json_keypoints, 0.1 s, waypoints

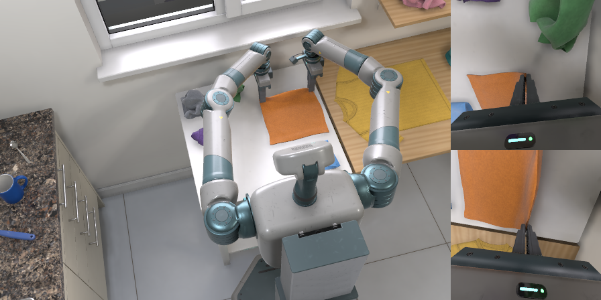R 728 -264 831, -9 0 -100, 100 0 -9, 5. L 729 -51 831, -9 0 -100, 100 0 -9, 5. Base. Camera -530 254 2536, 52 -5 -85, -22 -97 -8
{"right": {"points": [738.6, -264.1, 950.1, 715.7, -264.1, 831.6, 740.3, -264.1, 829.4]}, "left": {"points": [739.1, -51.4, 950.7, 741.1, -50.9, 830.1, 716.3, -50.8, 832.3]}, "base": [0.0, 0.0, 0.000]}

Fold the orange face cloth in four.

{"right": {"points": [711.5, -257.9, 979.8, 686.4, -257.4, 861.8, 711.1, -257.5, 859.2]}, "left": {"points": [711.9, -44.3, 980.5, 711.8, -44.2, 859.9, 687.1, -44.2, 862.5]}, "base": [0.2, 0.0, 0.000]}
